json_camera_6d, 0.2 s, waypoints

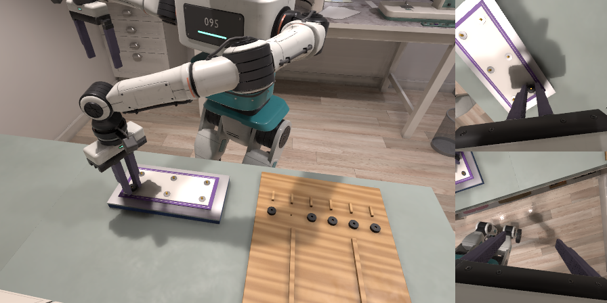R -401 -301 864, 0 74 67, -82 -38 42, 128. L -253 90 706, 0 74 67, -59 54 -60, 20. Base. Camera 587, 0 -74 -67
{"right": {"position": [-0.401, -0.301, 0.864], "rotation": [-0.568, 0.554, -0.609, -0.823, -0.380, 0.422], "gripper": 0.128}, "left": {"position": [-0.253, 0.090, 0.706], "rotation": [0.808, 0.395, -0.437, -0.589, 0.543, -0.599], "gripper": 0.020}, "base": [0.000, 0.000, 0.000]}

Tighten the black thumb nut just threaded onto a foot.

{"right": {"position": [-0.401, -0.301, 0.865], "rotation": [-0.568, 0.554, -0.609, -0.823, -0.380, 0.422], "gripper": 0.128}, "left": {"position": [-0.253, 0.091, 0.706], "rotation": [0.677, 0.494, -0.546, -0.736, 0.455, -0.501], "gripper": 0.000}, "base": [0.000, 0.000, 0.000]}
